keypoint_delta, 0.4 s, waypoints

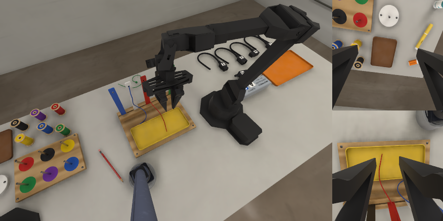R 9 431 261, 2 95 -32, -87 -15 -47, 26. L -646 330 60, 0 100 -3, -83 -2 -56, 66. Camera 651, 0 87 50, 100 0 0

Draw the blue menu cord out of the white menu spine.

R403439562510500514517509519 L500500500500500500500500500
